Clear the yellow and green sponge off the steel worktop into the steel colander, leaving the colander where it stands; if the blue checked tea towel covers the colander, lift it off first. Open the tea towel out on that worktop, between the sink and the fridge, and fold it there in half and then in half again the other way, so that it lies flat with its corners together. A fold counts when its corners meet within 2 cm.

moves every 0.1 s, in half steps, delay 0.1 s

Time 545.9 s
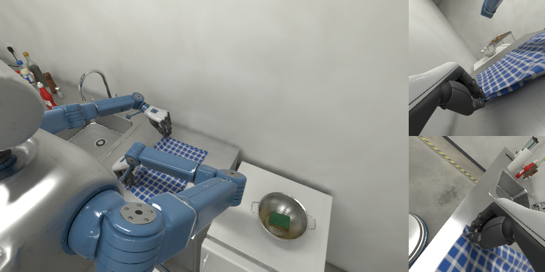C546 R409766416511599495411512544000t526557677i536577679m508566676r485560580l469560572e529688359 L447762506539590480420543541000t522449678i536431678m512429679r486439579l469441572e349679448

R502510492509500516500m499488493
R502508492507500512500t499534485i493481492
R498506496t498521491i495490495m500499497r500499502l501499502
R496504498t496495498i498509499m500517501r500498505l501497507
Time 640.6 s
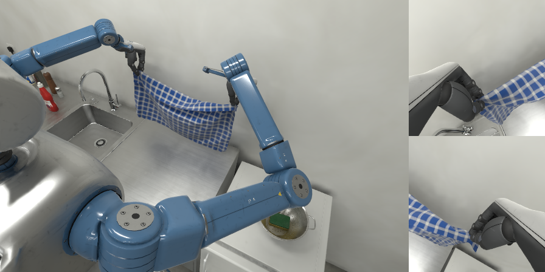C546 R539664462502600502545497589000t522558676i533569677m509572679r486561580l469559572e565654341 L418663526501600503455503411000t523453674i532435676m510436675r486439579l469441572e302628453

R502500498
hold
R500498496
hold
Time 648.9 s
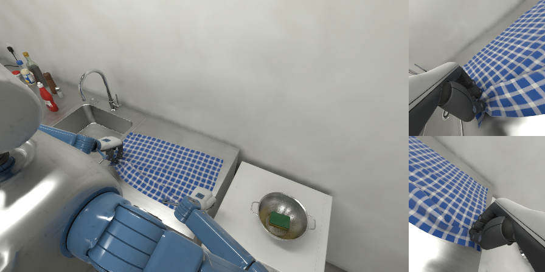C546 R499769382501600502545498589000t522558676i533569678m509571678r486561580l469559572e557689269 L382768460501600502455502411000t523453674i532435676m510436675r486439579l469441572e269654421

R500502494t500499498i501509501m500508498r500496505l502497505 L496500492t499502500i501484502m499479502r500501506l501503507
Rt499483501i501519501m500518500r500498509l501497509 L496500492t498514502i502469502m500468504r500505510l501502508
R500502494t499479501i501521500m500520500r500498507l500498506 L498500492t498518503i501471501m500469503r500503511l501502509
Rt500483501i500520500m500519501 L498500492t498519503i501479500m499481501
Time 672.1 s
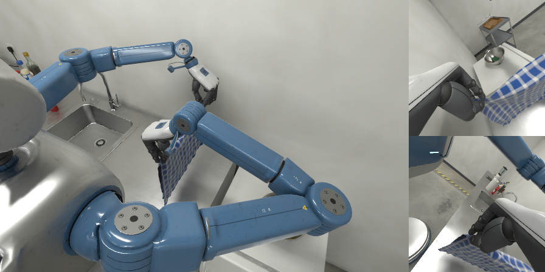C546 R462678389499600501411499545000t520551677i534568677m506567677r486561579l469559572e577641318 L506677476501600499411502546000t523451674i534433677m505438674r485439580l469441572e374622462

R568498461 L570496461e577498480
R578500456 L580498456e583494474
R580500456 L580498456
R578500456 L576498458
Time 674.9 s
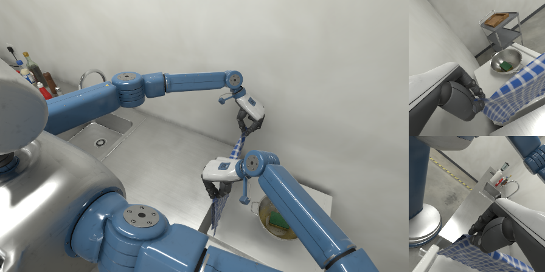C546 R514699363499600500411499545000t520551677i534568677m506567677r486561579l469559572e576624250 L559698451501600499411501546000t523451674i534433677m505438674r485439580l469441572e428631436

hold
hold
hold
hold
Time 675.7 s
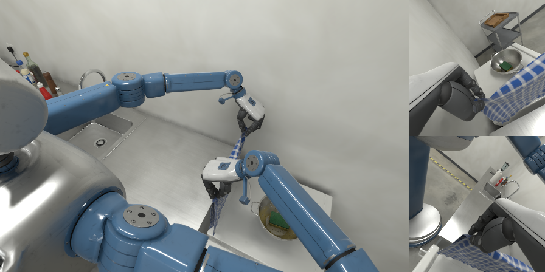C546 R514699363499600500411499545000t520551677i534568677m506567677r486561579l469559572e576624250 L559698451501600499411501546000t523451674i534433677m505438674r485439580l469441572e428631436

hold
hold
hold
hold
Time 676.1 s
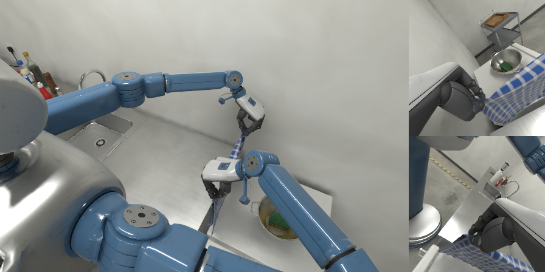C546 R514699363499600500411499545000t520551677i534568677m506567677r486561579l469559572e576624250 L559698451501600499411501546000t523451674i534433677m505438674r485439580l469441572e428631436

hold
hold
hold
hold
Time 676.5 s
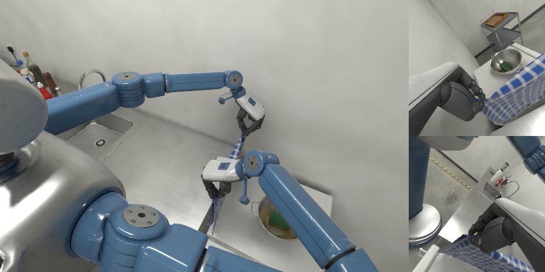C546 R514699363499600500411499545000t520551677i534568677m506567677r486561579l469559572e576624250 L559698451501600499411501546000t523451674i534433677m505438674r485439580l469441572e428631436

hold
hold
hold
hold
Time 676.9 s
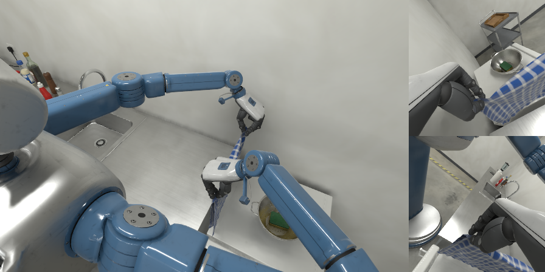C546 R514699363499600500411499545000t520551677i534568677m506567677r486561579l469559572e576624250 L559698451501600499411501546000t523451674i534433677m505438674r485439580l469441572e428631436

hold
hold
hold
hold
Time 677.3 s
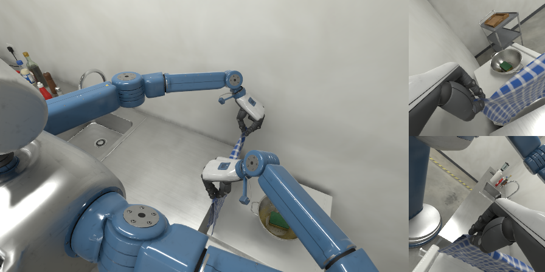C546 R514699363499600500411499545000t520551677i534568677m506567677r486561579l469559572e576624250 L559698451501600499411501546000t523451674i534433677m505438674r485439580l469441572e428631436

hold
R480500507 L478500505
R465504516 L463502514
R451508524 L449506524
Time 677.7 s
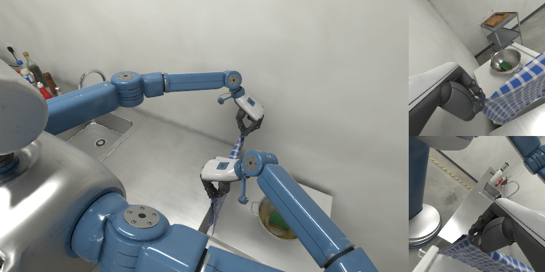C546 R512700364498600500411498545000t520551677i534568677m506567677r486561579l469559572e576625251 L557699451501600499411501546000t523451674i534433677m505438674r485439580l469441572e427631437

R445508527 L445508527
R445508525e512528551 L443508527e463508524
R445508523 L445506525e465506522
R443506525 L443504525e463506522
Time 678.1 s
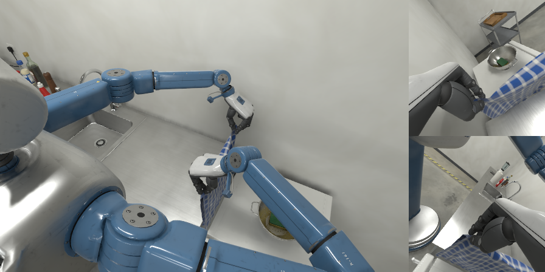C546 R502702370499600500411499545000t520551677i534568677m506567677r486561579l469559572e579631261 L546701457501600500411501545000t523451674i534433677m505438674r485439580l469441572e415633445

R439506525 L441506525
R437504529 L437506529
R433504531 L433506533
R431504531 L432504533e455506520
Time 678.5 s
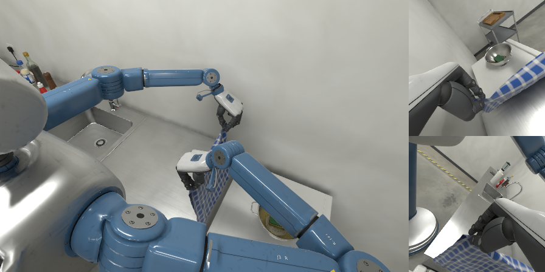C546 R489704376499600500411499545000t520551677i534568677m506567677r486561579l469559572e580639275 L534703463502600500411501545000t523451674i534433677m505438674r485439580l469441572e403634452

R431506531 L431504531e453504518
R433508529 L433506531e459506516
R435510529 L433512531
R435516531502500498500 L435518529498500500500
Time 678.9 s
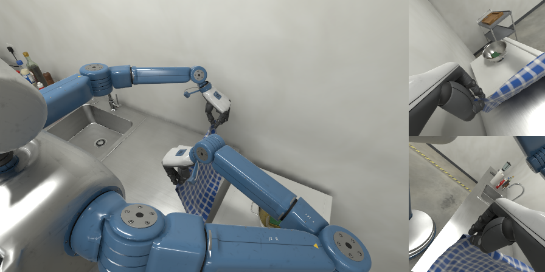C546 R475706383499600500411500545000t520551677i534568677m506567677r486561579l469559572e579648292 L520705470502600500411502546000t523451674i534433677m505438674r485439580l469441572e390635457

R435522531500500496500 L435524531498500498500
R433532529498500494500e472540591 L433532531496500494500
R433538531498500492500 L433538531494500492500
R435544531498500490500 L435546531494500492500
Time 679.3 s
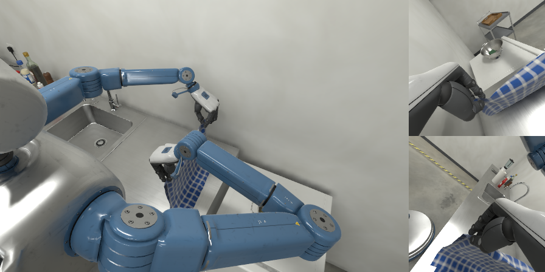C546 R462712389503600498411503545000t520551677i534568677m506567677r486561579l469559572e574657310 L507711477505600498411505545000t523451674i534433677m505438674r485439580l469441572e377640460

R437546529498500490500 L437548529496500492500e456542498
R439546527498500492500 L437548529496500490500e456540496
R439546525498500492500 L439546527494500490500e462540494
R439548527498500490500 L439546527494500492500e465544490
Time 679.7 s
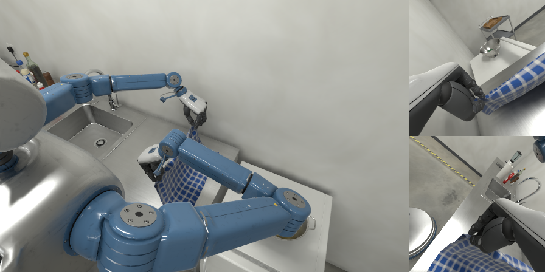C546 R450722396510599494411511545000t520551677i534568677m506567677r486561579l469559572e565666329 L494721483512599494412513545000t523451674i534433677m505438674r485439580l469441572e364649460

R439548529498500490500 L441548527496500492500e469546487
R439548529496500490500 L439548529496500492500e471544485
R439546527496500492500 L439548529496500492500e477542485
R439548527498500492500 L439548527494500490500e479540485
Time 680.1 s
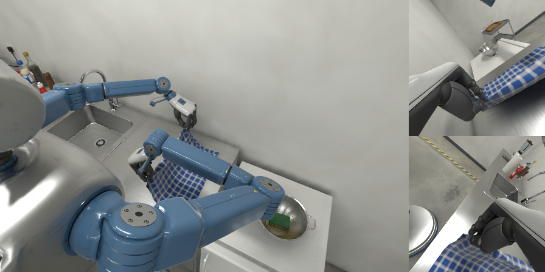C546 R435734403518598490413520544000t520551677i534568677m506567677r486561579l469559572e549676349 L480733490519598490413522544000t523451674i534433677m505438674r485439580l469441572e352660457

R441548527500500492500 L441550527494500490500
R441548527498500492500 L441548527496500492500
R443546527498500490500 L443548525496500492500
R443546527498500490500 L443546527496498492500
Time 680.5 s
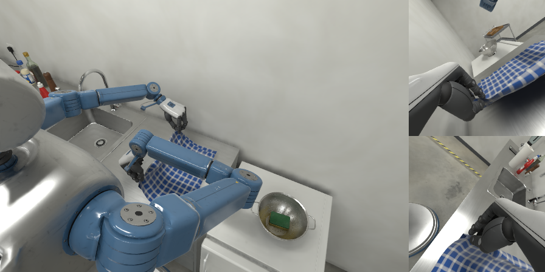C546 R423745409525596486414528543000t520551677i534568677m506567677r486561579l469559572e534682361 L468744497527595486415530543000t523451674i534433677m505438674r485439580l469441572e347668453

R443546527498500492500 L443546527496500492500e507528486
R449542522498500494500 L449542522496500492500e514520489
R455534520500500494500 L457536518498500494500
R463530518500500494500 L461530516498500496500
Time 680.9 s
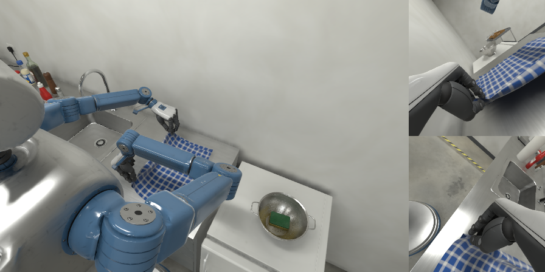C546 R413753414530594484416534543000t520551677i534568677m506567677r486561579l469559572e523685368 L457752502532593483417536542000t523451674i534433677m505438674r485439580l469441572e345672451

R465528516500500496500 L465526516498500496500
R465526516500500496500 L465526516498500496500
R465524516498500494500 L467526514498500494500
R469522514 L469522514498500494500
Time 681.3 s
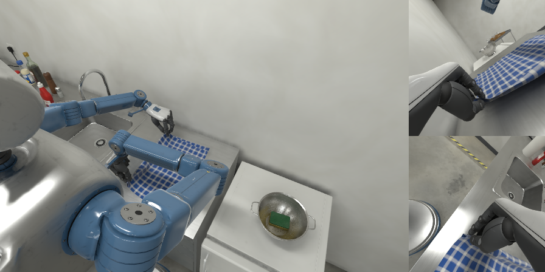C546 R405760418535592482418539542000t520551677i534568677m506567677r486561579l469559572e511687373 L450759506536591482419541541000t523451674i534433677m505438674r485439580l469441572e347676449

R473518511500500496500 L472518509498500496500
R486510505 L486508503
hold
R502496496
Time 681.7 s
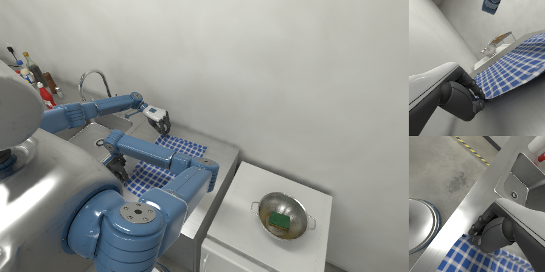C546 R401763421538591480419542541000t520551677i534568677m506567677r486561579l469559572e503688377 L445762508540590480420544541000t523451674i534433677m505438674r485439580l469441572e350678448

hold
hold
hold
R502500498
